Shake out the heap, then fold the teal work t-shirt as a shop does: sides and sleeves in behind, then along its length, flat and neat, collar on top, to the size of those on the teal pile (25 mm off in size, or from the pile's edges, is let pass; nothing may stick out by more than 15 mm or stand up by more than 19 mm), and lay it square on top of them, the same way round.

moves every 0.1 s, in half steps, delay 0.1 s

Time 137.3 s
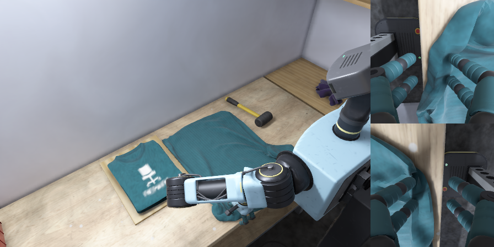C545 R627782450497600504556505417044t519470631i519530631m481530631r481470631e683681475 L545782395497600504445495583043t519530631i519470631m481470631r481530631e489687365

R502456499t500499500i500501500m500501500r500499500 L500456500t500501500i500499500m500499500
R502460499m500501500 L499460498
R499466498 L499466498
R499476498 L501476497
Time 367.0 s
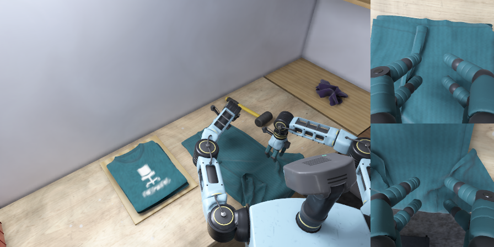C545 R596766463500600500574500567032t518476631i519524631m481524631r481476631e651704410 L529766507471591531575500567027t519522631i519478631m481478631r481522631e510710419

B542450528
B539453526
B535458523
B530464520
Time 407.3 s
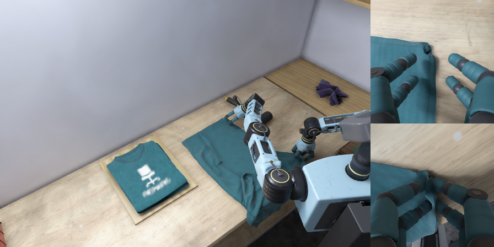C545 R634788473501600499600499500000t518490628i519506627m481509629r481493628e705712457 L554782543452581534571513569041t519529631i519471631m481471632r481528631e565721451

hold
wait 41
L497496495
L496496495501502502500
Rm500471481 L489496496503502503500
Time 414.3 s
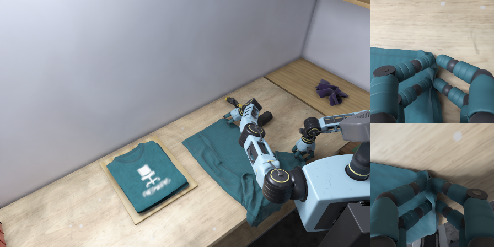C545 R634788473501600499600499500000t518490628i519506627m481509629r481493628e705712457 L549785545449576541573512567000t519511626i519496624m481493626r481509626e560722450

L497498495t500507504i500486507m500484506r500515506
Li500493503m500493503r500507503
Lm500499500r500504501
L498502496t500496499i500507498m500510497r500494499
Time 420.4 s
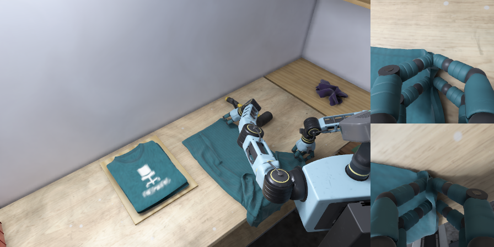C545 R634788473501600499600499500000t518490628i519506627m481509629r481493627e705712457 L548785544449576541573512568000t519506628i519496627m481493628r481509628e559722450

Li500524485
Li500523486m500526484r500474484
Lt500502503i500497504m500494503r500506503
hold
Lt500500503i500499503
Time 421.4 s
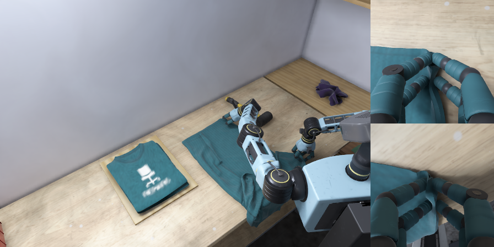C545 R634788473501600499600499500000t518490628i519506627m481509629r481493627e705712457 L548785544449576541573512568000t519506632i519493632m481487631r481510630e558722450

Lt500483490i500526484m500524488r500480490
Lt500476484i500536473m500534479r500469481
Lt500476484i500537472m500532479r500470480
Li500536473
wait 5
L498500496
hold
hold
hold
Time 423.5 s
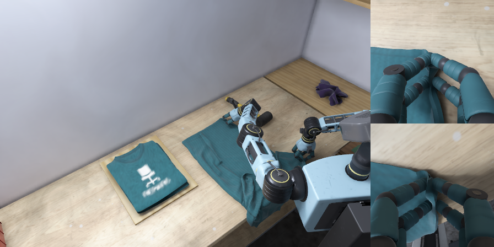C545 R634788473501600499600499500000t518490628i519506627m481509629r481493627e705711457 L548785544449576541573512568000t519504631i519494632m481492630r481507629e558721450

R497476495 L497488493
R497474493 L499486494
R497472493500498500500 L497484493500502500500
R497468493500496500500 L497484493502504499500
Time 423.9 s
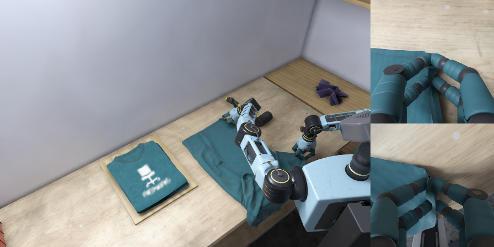C545 R633784472500600500600500501000t518490628i519506627m481509629r481493627e706710457 L547783544449576541573512568000t519504631i519494632m481492630r481507629e556720449

R494466492500492500500 L495484494
R491460489500488500500 L494484492501506497500
R488456483500484500500 L494484492500506496500
R485452481500484500500 L491482491501508493500
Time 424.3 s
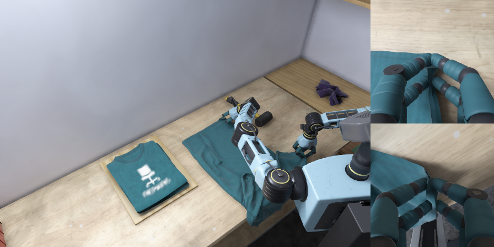C545 R632779471500600500600500505000t518490628i519506627m481509629r481493627e706707457 L546781543451576543574511566000t519504631i519494632m481492630r481507629e552718449

R482448480500484500500 L491482491501508493500
R478446477500484500500 L489482490501508493500
R478446475500482500500 L488482488500508496500
R476448471500482500500 L488482488500508496500
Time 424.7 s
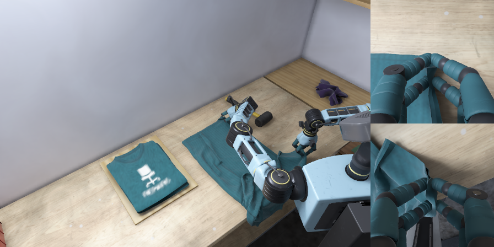C545 R629770468500600500599500514000t519490628i519506627m481509629r481493627e704704457 L545778542456577546578508563000t519504631i519494632m481492630r481507629e545715447

R474450472500482500500 L491484489500508496500
R471454471497480503500 L491486489
R469458470496478506500 L489486490
R468460468495476509500 L489486490
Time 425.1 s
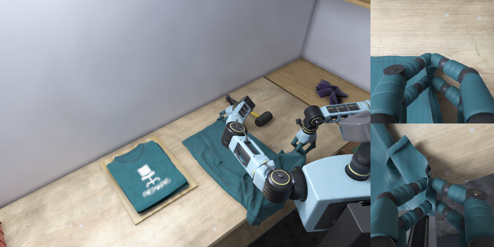C545 R625762464499600500597500524000t519490628i519506627m481509629r481493627e701700457 L543776541459578547580506559000t519504631i519494632m481492630r481507629e540713445

R465460468495474509500 L489486490
R461462463495474509500 L491486489
R457462463496474511500 L488486488
R456466461496474511500 L488488488
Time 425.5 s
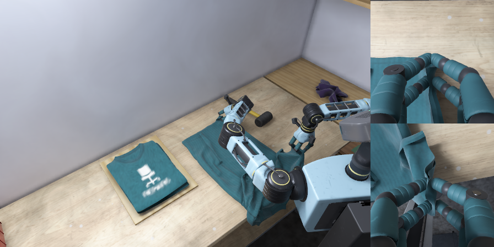C545 R619755459495600497592506538000t519490628i519506627m481509629r481493627e698699457 L541774540460578548581506559000t519504631i519494632m481492630r481507629e537712443

R456468461495476509500 L488488488
R462476465495480509500 L491490489
R467480471496484506500 L491492491
R477486480498488505500 L495494494
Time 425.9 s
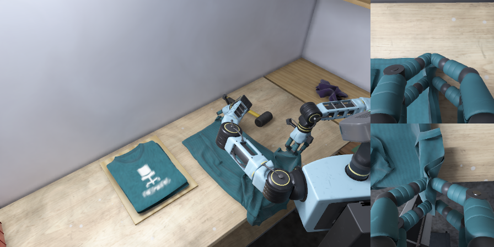C545 R611750453491599494586511550000t519490628i519506627m481509629r481493627e692698458 L539772538460578548581505559000t519504631i519494632m481492630r481507629e535711442

R486490484497492503500 L497496495
R493494490
hold
hold
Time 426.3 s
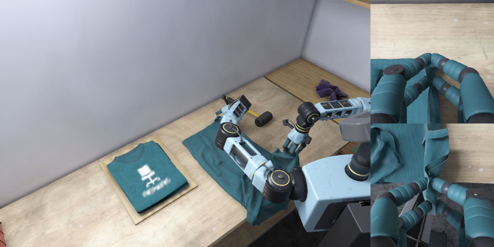C545 R607748450489599492583514555000t519490628i519506627m481509629r481493628e690698458 L538771538460578548581505559000t519504631i519494632m481492630r481507629e534711441

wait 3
R504500498
L504496498
hold
R504498498
hold
R504498498
hold
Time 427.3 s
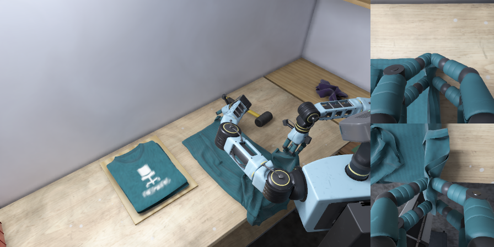C545 R607748450489599492583514555000t519490628i519506627m481509629r481493628e690698458 L538771538460578547581506559000t519504631i519494632m481492630r481507629e534711441

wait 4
R500500496501498502500 L501498497502500499500
R498500492 L500498496
R493500485496494502500 L497498493
R488500479495492503500 L491498491
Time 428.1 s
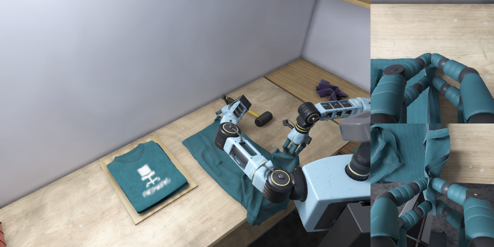C545 R607748450488599492582514555000t519490628i519506627m481509629r481493628e690698458 L538771538460578548581505559000t519504631i519494632m481492630r481507629e533711441

R480502472493488503500 L488498488499502498500
R475502465492486506500 L485498487
R471504461490484507500 L483498486501502497500
R468506460490482507500 L483498486
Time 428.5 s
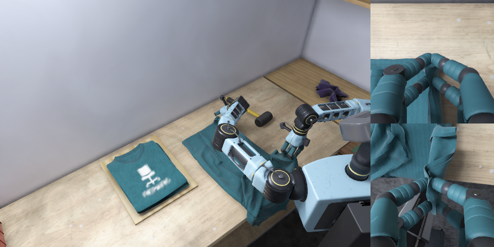C545 R603749445487598487578518560000t519490628i519506627m481509629r481493628e687699458 L536771536461579548581504558000t519504631i519494632m481492630r481507629e531710440

R468510460487482506500 L483500486
R468510460488482508500 L484500485502502499500
R469512461488482508500 L483500488
R469512461488480508500 L485500487501502497500
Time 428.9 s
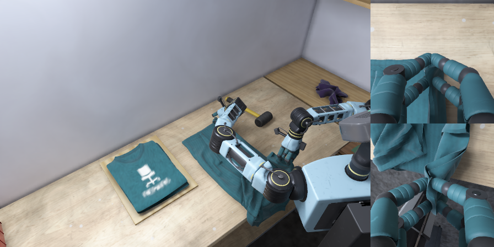C545 R598750439485597479570525566000t519490628i519506627m481509629r481493628e682702458 L532772534462578549582503558000t519504631i519494632m481492630r481507629e528710437

R467514462492482510500 L486500489
R467516462494482511500 L488502488
R468518464496484515500 L489502490
R471522465497484517500 L489504490
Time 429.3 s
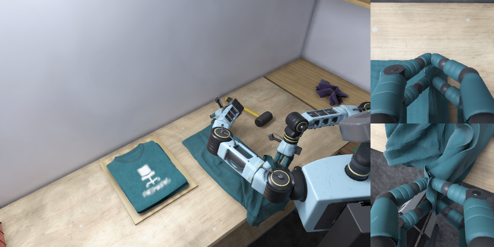C545 R592753433483595473561532572000t519490628i519506627m481509629r481493628e677706458 L530772533464579550582502557000t519504631i519494632m481492630r481507629e525710435

R471524465497484517500 L489506490
R471526465499484516500 L491510489
R470528468499484516500 L491510489
R470528468499484516500 L491510489
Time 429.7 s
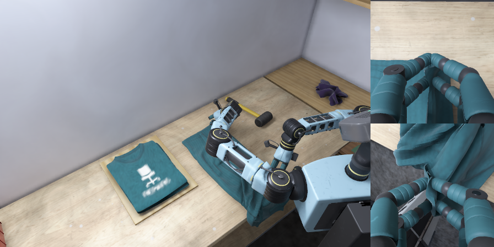C545 R586757427477592470551538577000t519490628i519506627m481509629r481493628e674710458 L528774531464579550582502557000t519504631i519494632m481492630r481507629e524711434

R471530471499484518500 L491510491
R470530472499484518500 L492510493
R471530476500484520500 L492510493
R471530476502484519500 L492510493
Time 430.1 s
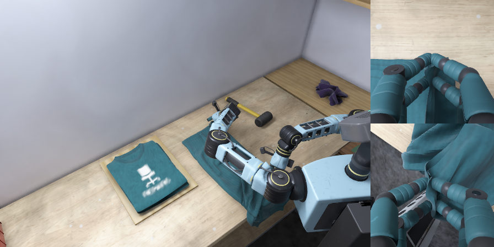C545 R580762423471590467540543581000t519490628i519506627m481509629r481493628e671714457 L526776530464579549582502557000t519504631i519494632m481492630r481507629e523711433

R470532478504484518500 L493510490
R470532478504486518500 L494510492
R472532482504486518500 L494510492
R475530485503488516500 L495510494
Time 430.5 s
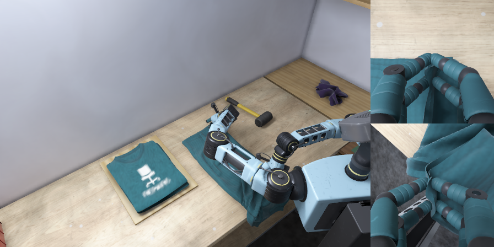C545 R575768419466587465528545585000t519490628i519506627m481509629r481493628e668719456 L524778529464579550582502557000t519504631i519494632m481492630r481507629e522712432

R481526487502490514500 L497508493
R483522488503492512500 L497506495
R490516492502494510500 L500504496
R493510494 L501502497
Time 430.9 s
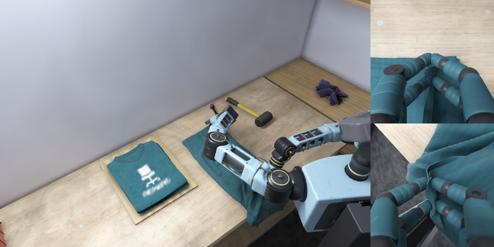C545 R571772417461585465519545587000t519490628i519506627m481509629r481493628e667723455 L523779529464579549582502557000t519504631i519494632m481492630r481507629e521713431

R498506496502498504500 L501500497
R501502497501498502500
hold
hold
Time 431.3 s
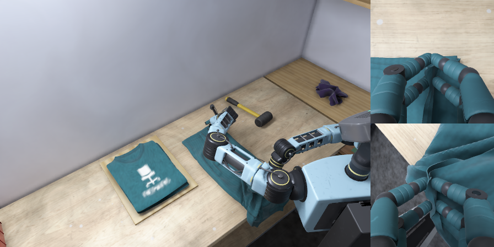C545 R570773417460585465517545588000t519490628i519506627m481509629r481493628e666724455 L523780529464579549582502557000t519504631i519494632m481492630r481507629e521713431

hold
R501500497
R499504498503498501500 L501500497
R495510498507496501500 L501502497
R493516499512494501500 L501506497502502499500
R491520500514492502500 L501506497
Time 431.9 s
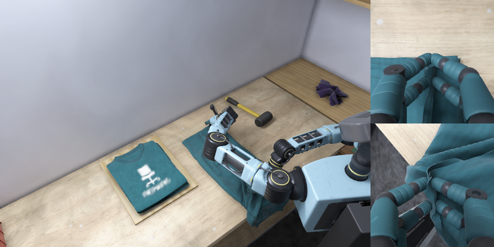C545 R570774417460585465516544588000t519490628i519506627m481509629r481493628e666724454 L523780528464579549582502557000t519504631i519494632m481492630r481507629e521713431

R491522500515492504500 L501506497
R491522500514492502500 L501506497502502499500
R492520497514492502500 L504506498
R493516499512492501500 L503506497
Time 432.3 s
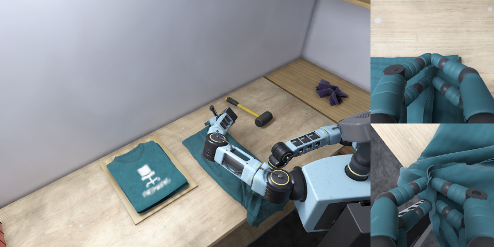C545 R568778418461587470512537592000t519490628i519506627m481509629r481493628e663724453 L523782528464579550583501557000t519504631i519494632m481492630r481507629e521714431

R495510498
R499506498505498502500 L501502497
hold
hold
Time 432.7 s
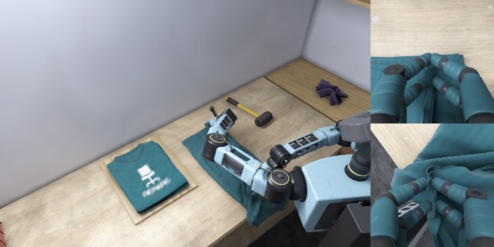C545 R566780418461588473508532594000t519490628i519506627m481509629r481493628e661723453 L523783528465579551583501556000t519504631i519494632m481492630r481507629e521714431

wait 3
Lt500479487i500534476m500529482r500473483
R501498497500498500500 Lm500528482
Rm500472482 Lt500478486i500535475m500530481r500472482
Ri500476485r500524485 Lt500484490i500527482m500523487r500478488
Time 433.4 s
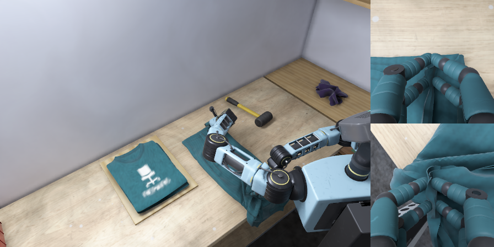C545 R566780418461588474508531595000t519490628i519506627m481509629r481493628e661723453 L523783528465579551583501556000t519504631i519494632m481492630r481507629e521714431

R503500497t500516493i500479488m500475485r500522488 L501496497500502500500t500498497i500509494m500508496r500493497
R503500497t500513495i500483491m500479489r500518491 L500496496t500507500i500495499m500497501r500504502
Rt499511495i500485492m500481490r500516492 L498496496t500508500i500493499m500495501r500506502
R502500495t499507497i500490495m500486493r500510495 L497496495t500508501i500492500m500493501r500508502
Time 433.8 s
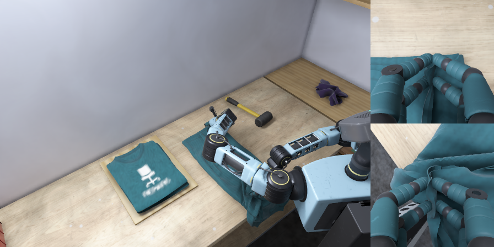C545 R566780417461588474508531595000t519490629i519506628m481510629r481493628e661723453 L523783528465579551583501555000t519508630i519493631m481490630r481509630e521714431

R501500493t499498501i500502501m500499499r500498501 L497496495501500497500t500507500i500492500m500493501r500507501
R501498493t500492502i500511503m500508501r500489503 L497496493t500505500
R501498493t500490502i500514503m500511502r500486503 L497496493t500505500i500494500m500496500r500504500
R501498493t500490502i500514503m500512502r500486503 L495496494t500503500i500496500
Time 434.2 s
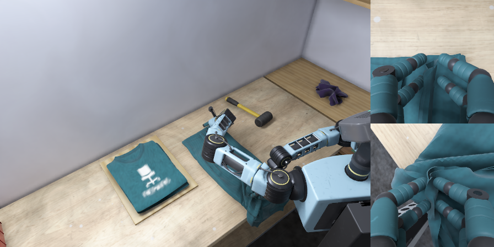C545 R566780417461588474507531595009t519486630i519511629m481512630r481488630e661723452 L522782528466579551583500555015t519516631i519485631m481484631r481516631e520714430

R500498491t500495500i500508501m500507501r500493501 L495496494
R500498487t500498500i500503500 L494496492
R501498484i500501500 L491496491t500501500m500499500r500501500
R502498479 L491494489
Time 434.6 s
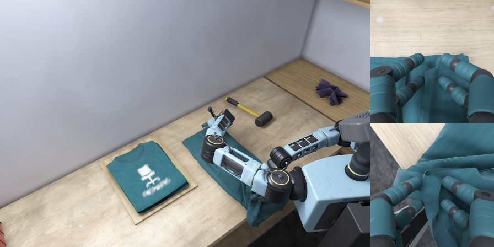C545 R566780415461588474508531595026t519479631i519521631m481521631r481479631e660723452 L521782527466579551583499555021t519519631i519481631m481482631r481518631e519714429

R500498476t500499500 L488494488i500499500m500499500r500501500
R500496476 L488492488
R500494476 L488492488m500499500r500501500
R501494482 L488492488
